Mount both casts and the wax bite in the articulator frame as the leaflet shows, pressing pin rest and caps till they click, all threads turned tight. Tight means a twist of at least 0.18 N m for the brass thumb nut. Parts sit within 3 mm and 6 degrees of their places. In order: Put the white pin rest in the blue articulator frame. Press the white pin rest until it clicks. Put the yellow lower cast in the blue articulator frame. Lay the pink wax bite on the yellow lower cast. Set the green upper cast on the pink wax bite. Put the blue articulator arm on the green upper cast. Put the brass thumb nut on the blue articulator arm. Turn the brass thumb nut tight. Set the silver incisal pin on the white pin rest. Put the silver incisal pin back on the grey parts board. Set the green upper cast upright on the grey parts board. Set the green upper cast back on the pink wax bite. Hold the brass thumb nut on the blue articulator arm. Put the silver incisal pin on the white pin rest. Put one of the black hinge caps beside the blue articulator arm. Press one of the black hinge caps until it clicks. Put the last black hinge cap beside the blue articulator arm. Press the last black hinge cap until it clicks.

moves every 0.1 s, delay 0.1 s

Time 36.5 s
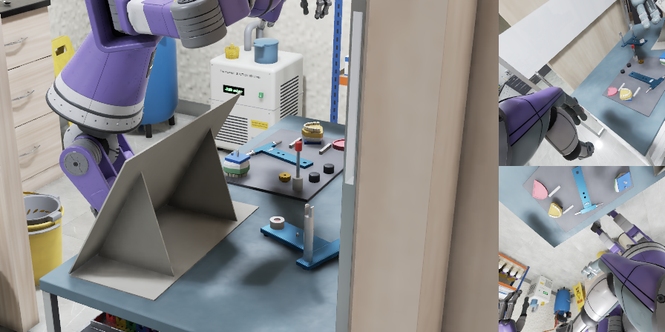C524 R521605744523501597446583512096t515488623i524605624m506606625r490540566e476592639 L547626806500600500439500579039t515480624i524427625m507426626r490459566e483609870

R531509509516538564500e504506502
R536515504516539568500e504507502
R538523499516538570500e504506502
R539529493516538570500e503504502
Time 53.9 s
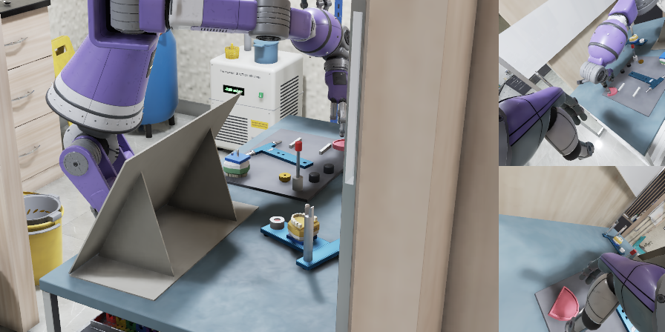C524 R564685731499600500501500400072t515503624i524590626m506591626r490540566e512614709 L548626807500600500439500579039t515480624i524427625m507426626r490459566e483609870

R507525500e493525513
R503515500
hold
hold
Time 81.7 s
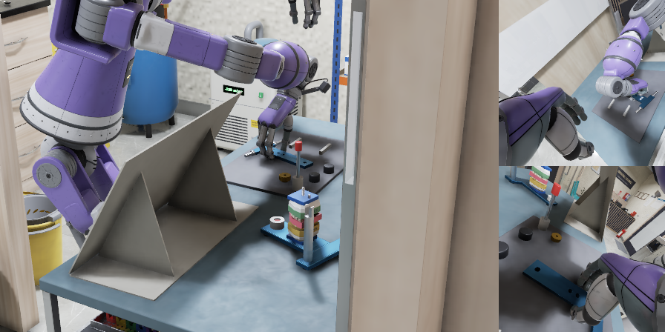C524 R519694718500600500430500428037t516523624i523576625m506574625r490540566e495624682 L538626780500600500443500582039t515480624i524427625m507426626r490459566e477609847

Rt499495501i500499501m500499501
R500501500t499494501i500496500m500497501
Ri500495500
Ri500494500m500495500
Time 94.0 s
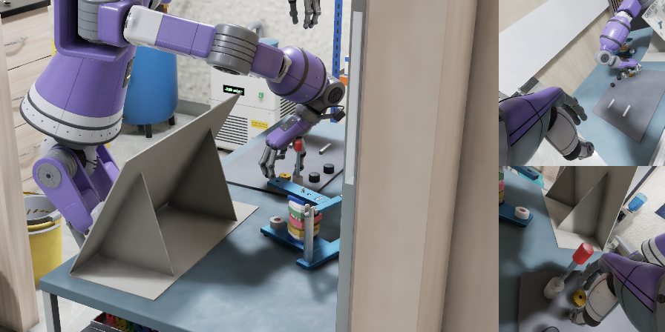C524 R521693679500600500405500469037t515521624i524572626m506572626r490540566e492611655 L538626780500600500443500582039t515480624i524427625m507426626r490459566e477609847

Rt500506499i499497499m500497499
Rt502519495i498490497m500491496r500501498
Rt504533486i497483494m499484492r500500497
Rt505541480i497477492m499478491
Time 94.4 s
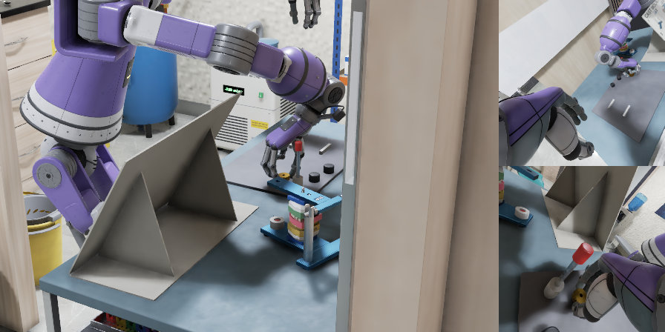C524 R521693679500600500405500469018t516532623i523565624m506565624r490541564e492611655 L538626780500600500443500582039t515480624i524427625m507426626r490459566e477609847

Rt505538481r500500497
R500498500m499480491r500500497
R500486500t504536482i498481493m499482491
R500472500t502531486i499484494m499485493r500500497
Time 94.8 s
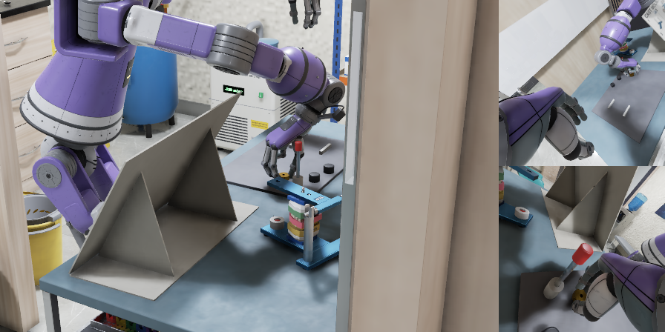C524 R521691679500600500405500469017t516532623i522564625m505564624r490540561e492610654 L538626780500600500443500582039t515480624i524427625m507426626r490459566e477609847

R500457500t501524490i499487496m500488495e498473490
R500448499500501500500t500519493i499490497m500491496r500501497e497468489
R501443494500506500500t499515495i499493498m500493497e494467486
R501448487500512500500t499512497i499494499m500494498r500501498e490472483
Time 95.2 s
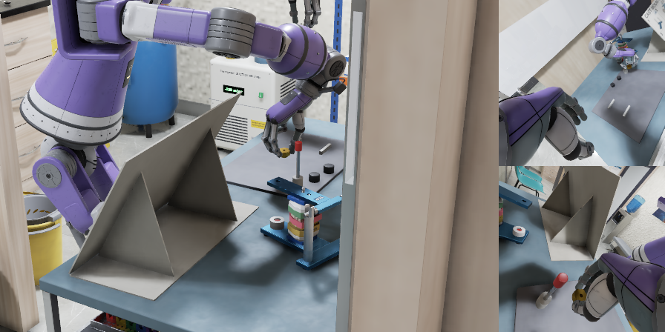C524 R521671678500600500404500472018t515531623i523564625m506565625r490541557e490598649 L538626780500600500443500582039t515480624i524427625m507426626r490459566e477609847

R502459478500521500500t500511497r500501499
R503470471500528501500t501513496i499493498m500493497
R503483467500532501500t501514495r500501499
R503489466500532501500t501516495i499492497m500491497
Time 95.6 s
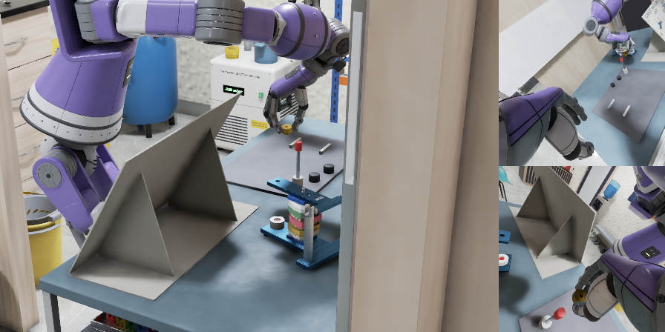C524 R522658668500600500400500507018t515530624i523563625m506565625r490542556e484593640 L538626780500600500443500582039t515480624i524427625m507426626r490459566e477609847

R503494467500532500500t501518494i499491497m500490497e484501478
R502497468500532500500t502523492i499488497m500488496e485500480
R503499467500532500500t502524491i499488496m500487495e482502480
R503500467500532500500t502523492e483503481
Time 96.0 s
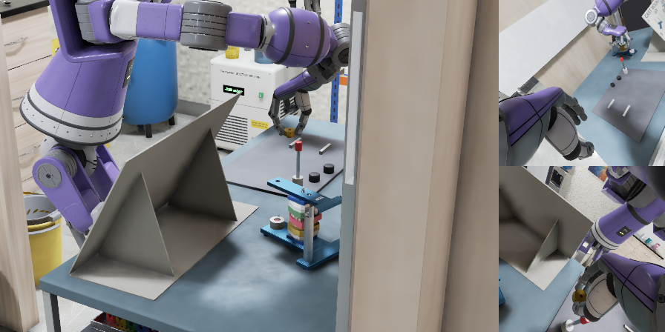C524 R523656654500600500413500550018t515531624i524562625m506564625r490543556e478593632 L538626780500600500443500582039t515480624i524427625m507426626r490459566e477609847

R503501467500532500500t502521493i498491497m499489496e483503482
R503500467500532500500t502518495i498493498m499491497e482502483
R503499466500532499500t502516495i498494498m499492497
R502500467500532499500t501513496i499495498m500493497
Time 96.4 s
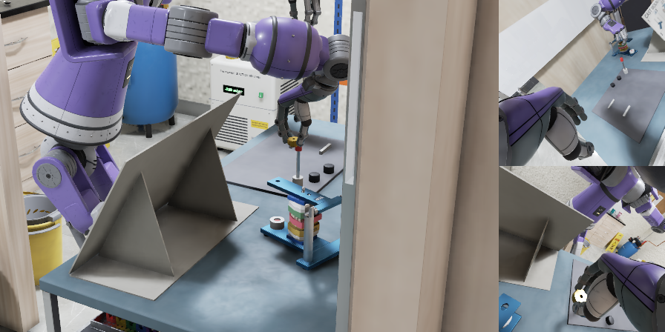C524 R524656641500600500444500583018t515530624i524563625m506564625r490543556e470595625 L538626780500600500443500582039t515480624i524427625m507426626r490459566e477609847

R502500467500532500500t501511497i499496499m500494498
R503500467500532500500t501509498
R503500467500531500500t501512497i499494499m500493498e482499488
R503500468500531500500m500493497
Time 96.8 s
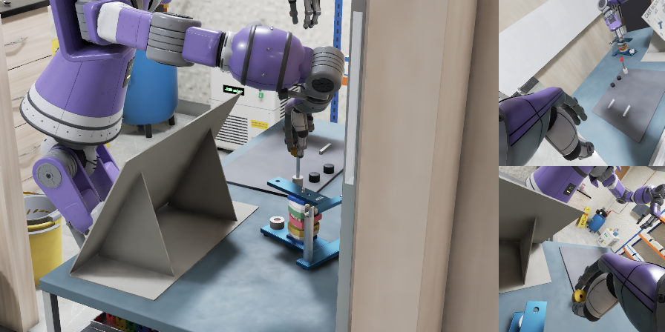C524 R525656628500600500486500599019t515530624i523563625m506564625r490543556e463596619 L538626780500600500443500582039t515480624i524427625m507426626r490459566e477609847

R503499467500532500500t501512497
R502500467500532500500t501510498i500496499m500495498
R503500467499532499500t501508498i500497499m500496499
R503501469499531499500t501507498i500498499m500497499
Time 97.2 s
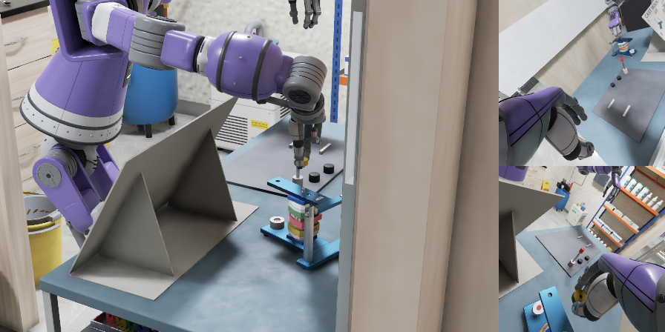C524 R525656614500600500531500595019t515529624i524563626m506564625r490543556e455597615 L538626780500600500443500582039t515480624i524427625m507426626r490459566e477609847

R502506475500525499500t500505499m500497499r500500501
R501512482500517500500t500504499i499499499m500497499r500500502
R501511490500509500500t500507498i499497499m500496498
Rt501510497i499496499m500495498
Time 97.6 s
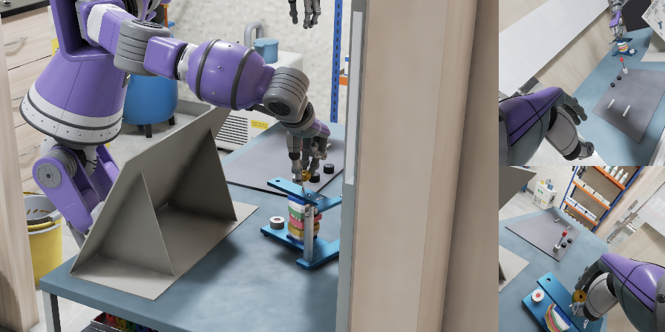C524 R526660606500600500556500583020t515529624i524563625m507564625r490543557e450599613 L538626780500600500443500582039t515480624i524427625m507426626r490459566e477609847

Rt501513497i499495499m500494498r500500499
Rt501516495i499493498m499492497
Rt501517495i499492498
R499503500501500499500t501515496
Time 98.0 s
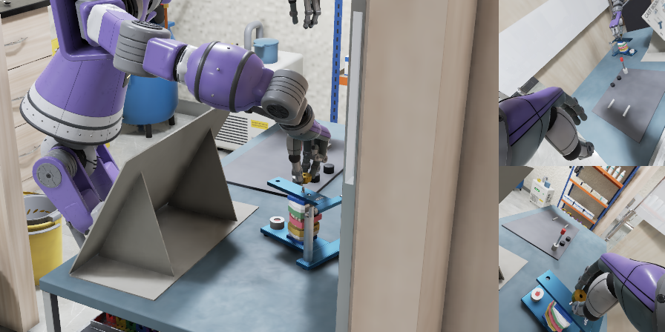C524 R526660606500600500556500583018t515530624i524563625m506564625r490543556e450599613 L538626780500600500443500582039t515480624i524427625m507426626r490459566e477609847

R498505500502500499500t501514496i499493498m500492497
R498507499t501513496i499494498
R500507500t500511497m500494498
R500508500t500510498i499496499r499501499
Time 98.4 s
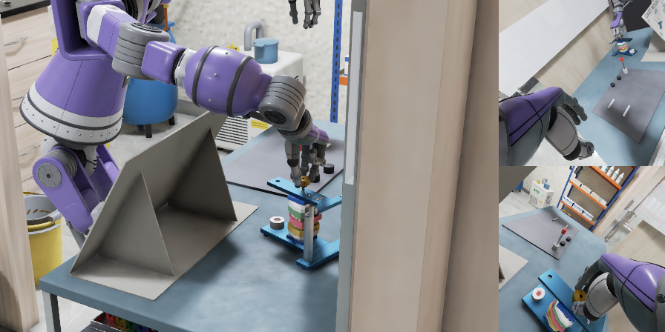C524 R525662606501600502556498583018t515530624i524563625m506564625r490543556e450600613 L538626780500600500443500582039t515480624i524427625m507426626r490459566e477609847

R500507500t500509498m500495498
R500504500
Rt500508498i500497499
Rt500507498m500496499r500500501
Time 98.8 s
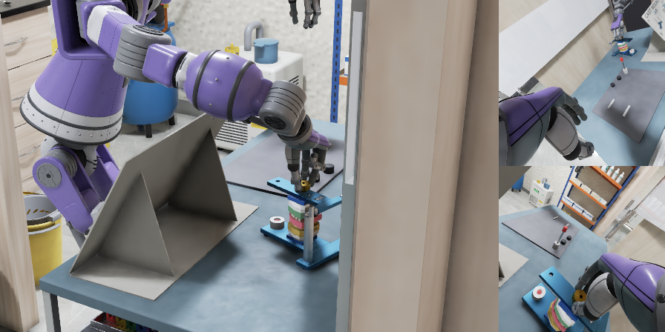C524 R526664606501600502556498583019t515529624i524563625m506564625r489543556e450601613 L538626780500600500443500582039t515480624i524427625m507426626r490459566e477609847

Rt500506498i500498499m500497499r501499501
Rt500505498r501499502
Rt501508498m500496499
Rt501512497i499496499m500495498
Rt502519495i499493498m500492497
Rt502522493i498491497m499490496r500500499
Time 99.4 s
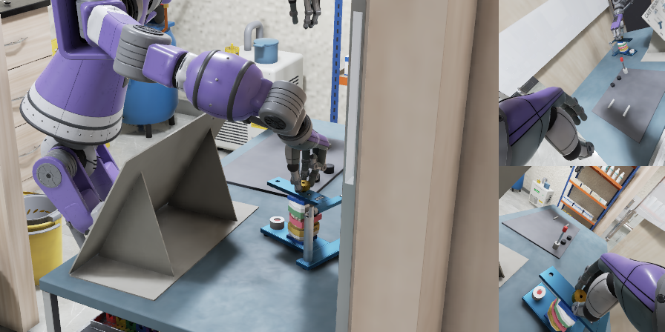C524 R525664606501600502556498583018t515531624i524563625m506564625r490542557e450601613 L538626780500600500443500582039t515480624i524427625m507426626r490459566e477609847

Rt502520493
Rt501517494i499492498
Rt501516495i499493498m500491497
Rr499501499
Rt501515495m500492497
Rt501515496
Rt500514496i499494498
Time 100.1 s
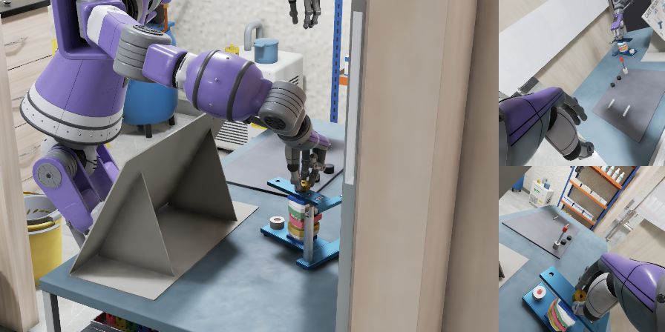C524 R525664606501600502556498583018t515530624i523563625m506564625r489543556e450601613 L538626780500600500443500582039t515480624i524427625m507426626r490459566e477609847

Rm500493497
Rt500513496
Ri499495499
Rt501515496i499494499
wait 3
Rt500512497i500495499m500494498
Rt500510497
Rt500509498i500497499m500495499
Rt500507498m500496499
Rt499506498i499498499m500497499r501499501
Rt499505499i499499500r501499502
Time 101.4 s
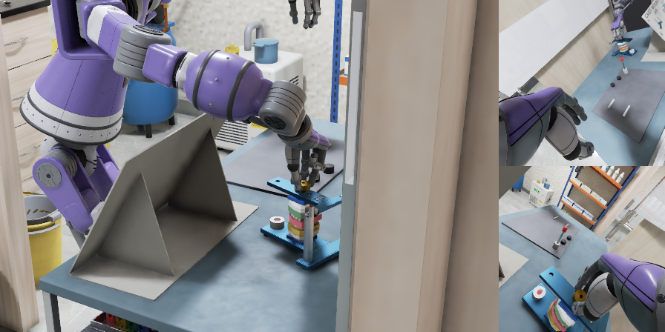C524 R526664606501600502556498583019t515529624i524563625m506564625r489543556e450601613 L538626780500600500443500582039t515480624i524427625m507426626r490459566e477609847

Rr500499503
Rt500510497i500496499m500495498r500500501
Rt500512497
Rt500510498r500500498
Rt500509498
Rr500501499
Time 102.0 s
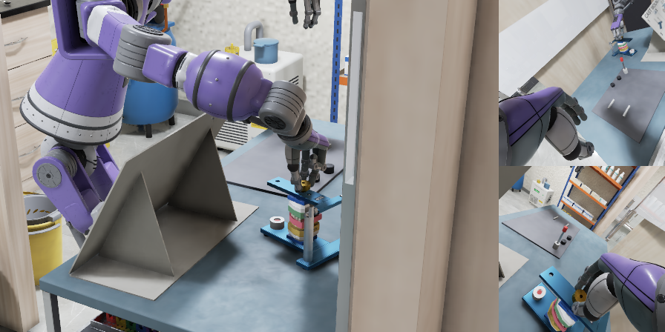C524 R526664606501600502556498583019t515530624i524563625m506564625r490542556e450601613 L538626780500600500443500582039t515480624i524427625m507426626r490459566e477609847

Rt500508498i499497499m500496499
Rt500507498i499498499
Rt500506498m500497499r500499501
Rt500505499
Rt500509498m500495499r500499501
Rt501513497i499495499m500493498
Rt501515495i499494498m500493497r500500499
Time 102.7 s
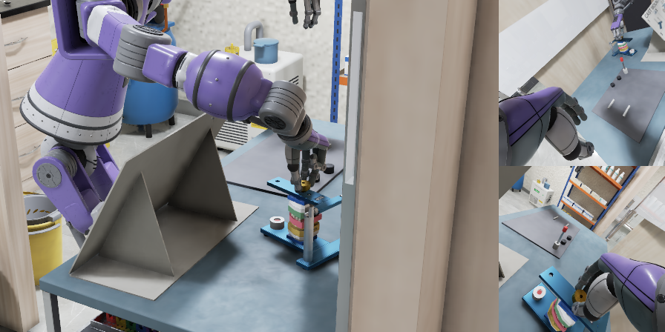C524 R525664606501600502556498583018t515530624i523563625m506564625r490542557e450601613 L538626780500600500443500582039t515480624i524427625m507426626r490459566e477609847

Rt501514496r500501499
Rt501512497i499495499m500493498
hold
Rt501514496i499494499m500492498
Rt501513496m500493497r500500499
Rt500509498i500496499m500495498
Rt500507498i500498499m500496498
Rt500505499m500497499r500499501
Rt500504499i500499500r500499503
Rt500505499r500499504
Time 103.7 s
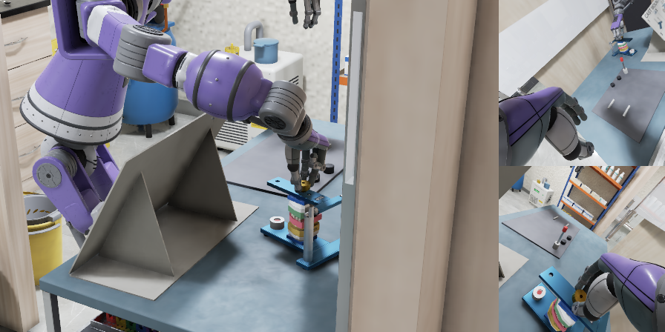C524 R526664606501600502556498583020t515529624i524563625m507564625r490542557e450601613 L538626780500600500443500582039t515480624i524427625m507426626r490459566e477609847

Rt500508498i499497500m500496499r500500502
Rt500507498i499497499
Rt500506499i499498499
Rt500505499i500499499m500497499
Rr500499501
Rt500507499i500498500
Rt500508498m499496499
Rt500509497i499496499m499495498r500501498
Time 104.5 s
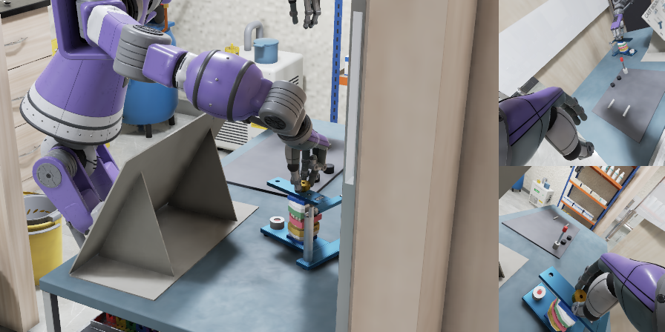C524 R526664606501600502556498583019t515529625i524563626m507565626r490541560e450601613 L538626780500600500443500582039t515480624i524427625m507426626r490459566e477609847

Rt500507498i499497499
Rt500505499i500498500m500496499r500501499
Rt501507499i500498500m500496499r500500501
Rt501511497i500496499m500495498r500499500
Rt501509498i499497499r500500499
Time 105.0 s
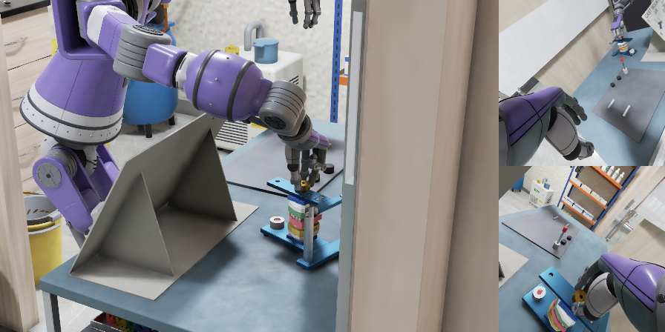C524 R525664606501600502556498583019t515530624i524563626m506564625r490542558e450601613 L538626780500600500443500582039t515480624i524427625m507426626r490459566e477609847

Rt500506498i499498499m500496498
R500501500501506500500t500504499i499499499m500497499r500500501
R500501500501516500500t500503499r500499502
R500502500500529500500t501507498m500496499r500499503
R500502499499540500500t501512497i500496499m500494498r500500501e462491487
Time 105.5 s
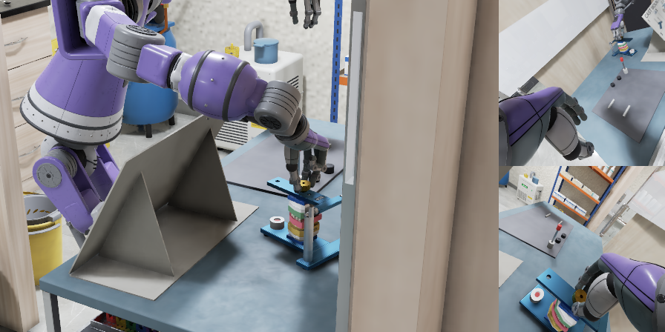C524 R526664606501600502572498570020t515529624i523563625m506564625r490541559e444600610 L538626780500600500443500582039t515480624i524427625m507426626r490459566e477609847

R500502499499544500500t502518495i499493498m500492497r500501499
R500502500500541499500t502521493i499490497m500489496r500501498
R500502500500536499500r500501497
R500502500500533499500t501518494i499492498m499490496
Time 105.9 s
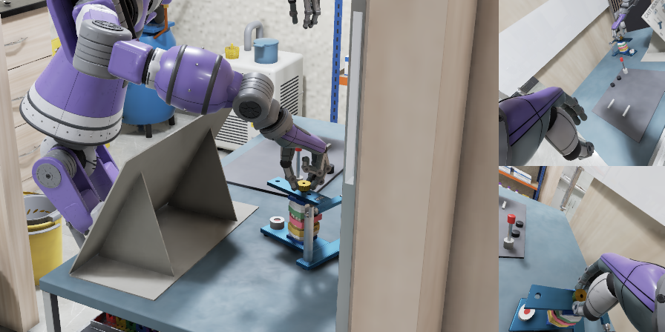C524 R526664606502600500598498520017t515531624i524562625m507564625r490542558e431597608 L538626780500600500443500582039t515480624i524427625m507426626r490459566e477609847

R500502500500534500500t501516495i498493498m499490497e489501499
R500502500500534500500t501515496m499491497r500500499
R500502500500535500500t502513496i499495498m500492497
R500502499500539500500t502512497i499495499
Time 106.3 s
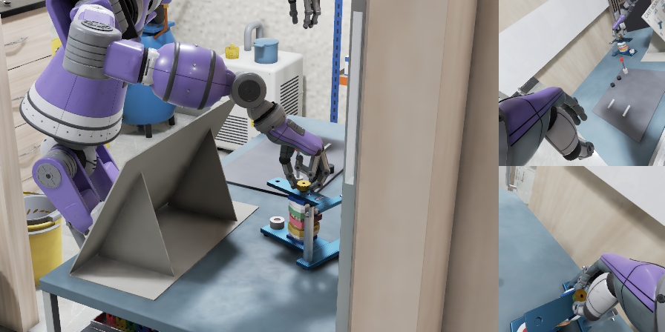C524 R526664606503600500596497474018t515530624i523562625m506564625r490543556e429597607 L538626780500600500443500582039t515480624i524427625m507426626r490459566e477609847

R500502499500546500500t502512497m500493498
R500502499499550500500
R500502499499554501500t501511497i499495499
R500502499499556501500t501510498i500496499m499494498
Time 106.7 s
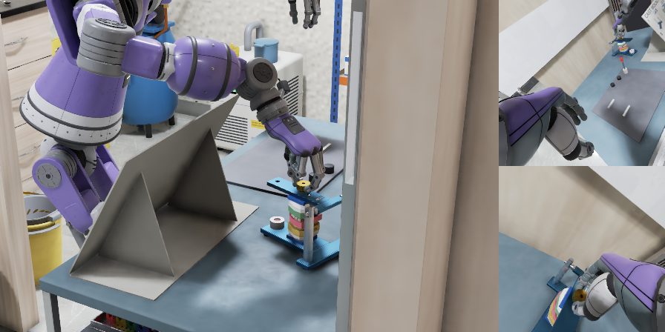C524 R526664606503600499558497419018t515530624i523563625m507565625r490543556e439596609 L538626780500600500443500582039t515480624i524427625m507426626r490459566e477609847

R500502499499555501500t501508498i500497499
R500502500499556501500t501507498i500498499m500495498e552499523
R500502500500557501500t501505499m500496499r500500501
R500501500500556501500i499499500m500497499r500499502
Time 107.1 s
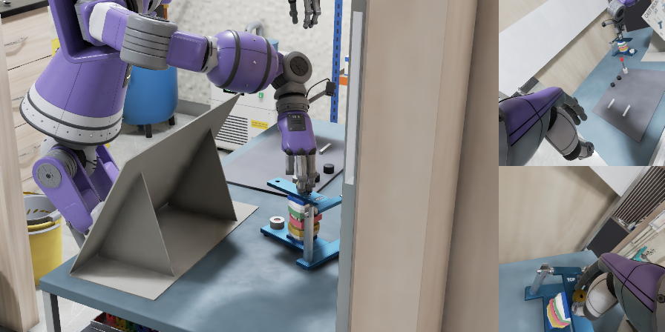C524 R526664606501600497485498401019t515529624i524563625m506564625r490543556e458596617 L538626780500600500443500582039t515480624i524427625m507426626r490459566e477609847

R499501500500556502500t501510497i499497499m500495498e544509530
R499501501500550502500t501512497i499496499m500494498
R500501501500539501500r500501499
R499501501500526500500t501513497
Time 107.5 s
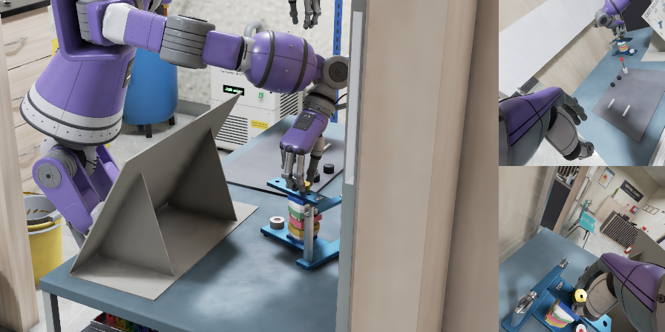C524 R526664606499600498426497433019t515530624i524563625m507564625r490542558e473600627 L538626780500600500443500582039t515480624i524427625m507426626r490459566e477609847

Ri499495499m500493498r500501498
R500501501500503501500t501512497
Rt501510497i499496499m499494498
Rt501508498i499497499m499495498
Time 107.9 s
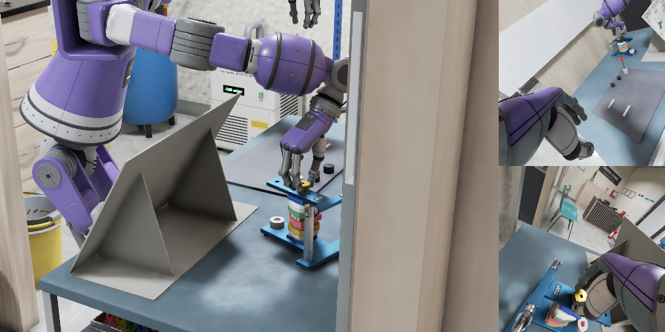C524 R526664606498600498419497442019t515530624i524563625m507565626r490543556e475601629 L538626780500600500443500582039t515480624i524427625m507426626r490459566e477609847

Rt500506498i500498499m499496498r500500501
Rt500505499m500496499r500499502
Rt500506499
Rt501511497i499496499m500494498
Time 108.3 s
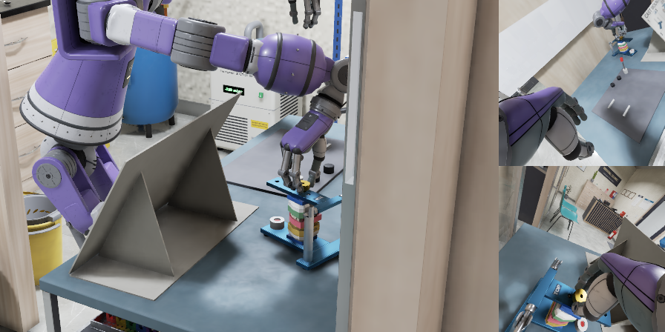C524 R526665606498600498419497441019t516530624i524563625m506565625r490542558e475601629 L538626780500600500443500582039t515480624i524427625m507426626r490459566e477609847

Rt501514496i499494499m500492497
Rr500501499
Rt500512497
Rt500510498i499496499m500494498r500501498
Rt500508498
Rt500507498i499497499m500495498
Rt500506498i499498499m500496498r500500501
Rt500504499i500499500m500497499r500499502
Rt500506498i500498499m500496499r500499503
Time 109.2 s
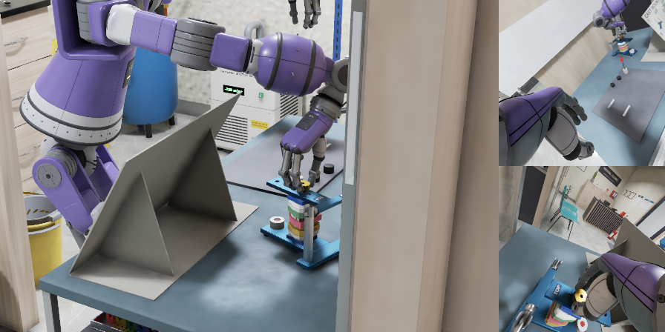C524 R526665606498600498419497441019t516530624i523563625m507565625r490543557e475601629 L538626780500600500443500582039t515480624i524427625m507426626r490459566e477609847

Rt500510497i500496499m499494498
Rt500513496i499494498m499493497r500500499
Rt500516496i499493498m499491497
Rt501518495i498492498m500490497r500501498
hold
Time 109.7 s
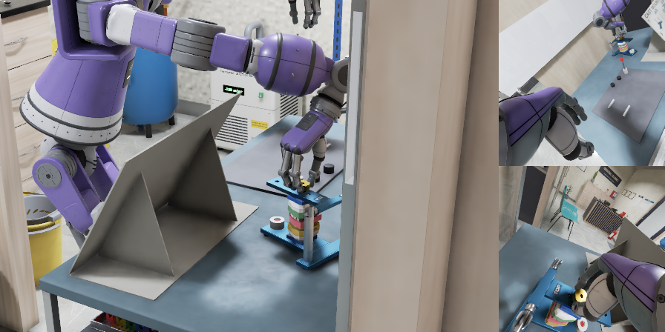C524 R526665606498600498419497441018t516531624i524563625m506564625r490542557e475601629 L538626780500600500443500582039t515480624i524427625m507426626r490459566e477609847

Rt501517495
Rt500510497i499495499m500494498
R499500500501497499500t500502499i500499499m500499499
R499499500501493499500t500499500i500501500m500501500
R499499499502484499500t500499500i500502500m500502500
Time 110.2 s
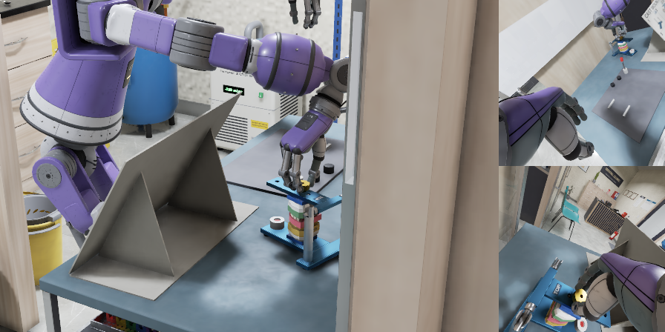C524 R526664606499600499422498438020t516529624i524564625m507565625r490543556e474600628 L538626780500600500443500582039t515480624i524427625m507426626r490459566e477609847

R499498500502474499500t500499500i500502500m500502500
R499498499501462499500t499498500i500502500m500503500e473487478
R500499500500452499500t499495500i500506500m500505500r500499502
R500500500500449500500t499494500r500498506
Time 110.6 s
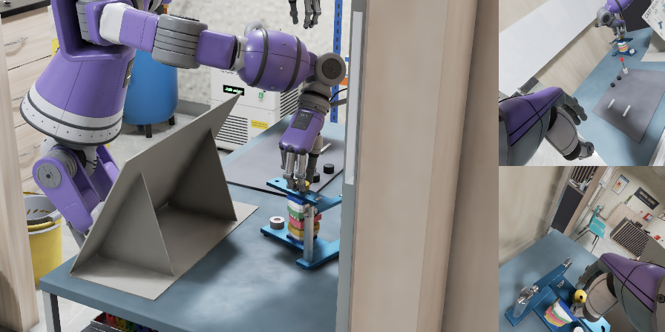C524 R526664606500600500461500408026t516526624i523567625m507568625r490543557e464596620 L538626780500600500443500582039t515480624i524427625m507426626r490459566e477609847

R500500500500447500500t499496500r500497507
R500500500500447500500r500498506e456497478
R499500500501447500500r500499504
R500500500501448500500t500501500
